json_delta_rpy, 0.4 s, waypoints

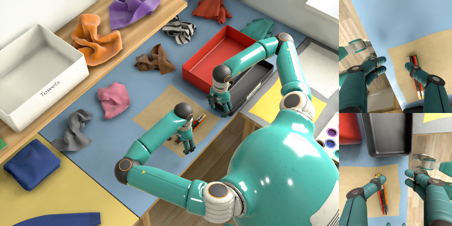R 395 -192 77, -1 1 -100, -100 0 1, 40, tips 0 -29 146, 12 28 147, -12 28 147. L 405 28 62, 1 -1 -100, 94 -35 1, 40, tips 0 29 146, 12 -28 147, -12 -28 147. Base. Camera -197 725 1614, 40 -41 -82, -76 -65 -4

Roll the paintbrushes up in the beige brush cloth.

{"right": {"position": {"x": -1.7, "y": 7.2, "z": -26.8}, "rotation": {"roll": -0.3, "pitch": -0.2, "yaw": 0.0}, "thumb": {"thumb_x": 0.0, "thumb_y": 0.5, "thumb_z": 0.0}, "index": {"index_x": 0.0, "index_y": 0.6, "index_z": 0.0}, "middle": {"middle_x": 0.0, "middle_y": 0.5, "middle_z": 0.0}}, "left": {"position": {"x": -4.3, "y": 3.5, "z": -13.4}, "rotation": {"roll": 0.0, "pitch": 0.1, "yaw": 16.4}, "thumb": {"thumb_x": 0.0, "thumb_y": 1.2, "thumb_z": 0.3}, "index": {"index_x": 0.0, "index_y": 0.0, "index_z": 0.1}, "middle": {"middle_x": 0.0, "middle_y": -0.4, "middle_z": 0.0}}, "base": {"forward": -0.2, "left": -0.1, "turn_left": 0.0}}
